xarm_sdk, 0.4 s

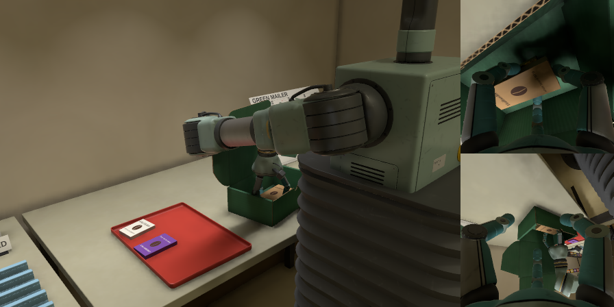R 338 -299 949, 29 38 -88, -28 91 30, 84, tips 0 -50 147, 43 25 146, -43 25 147. L 452 -43 817, 0 0 -100, -18 98 0, 61, tips 0 36 146, 34 -20 146, -35 -20 146. Base. Camera -340 762 1367, 72 -60 -33, -65 -76 -3
right.set_servo_cartesian([338.0, -298.8, 949.4, 160.8, 21.9, -170.5])
right.set_gripper_position(501)
right.move_thumb(0.0, -49.8, 146.6)
right.move_index(43.0, 25.0, 146.4)
right.move_middle(-43.3, 25.4, 146.9)
left.set_servo_cartesian([451.5, -43.4, 817.0, -179.9, 0.0, -169.7])
left.set_gripper_position(366)
left.move_thumb(0.0, 36.3, 146.1)
left.move_index(34.4, -19.5, 146.1)
left.move_middle(-34.6, -19.7, 146.2)
base.move(0.0, 0.0, 0.0)

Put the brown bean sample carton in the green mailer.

right.set_servo_cartesian([337.9, -298.9, 949.5, 160.9, 21.8, -170.5])
right.set_gripper_position(503)
right.move_thumb(0.0, -49.7, 146.5)
right.move_index(42.9, 25.1, 146.9)
right.move_middle(-43.2, 25.4, 147.0)
left.set_servo_cartesian([451.6, -43.5, 808.3, -180.0, 0.0, -169.7])
left.set_gripper_position(284)
left.move_thumb(0.0, 35.8, 146.1)
left.move_index(33.4, -19.0, 146.1)
left.move_middle(-33.6, -19.2, 146.2)
base.move(-0.1, 0.0, 0.0)
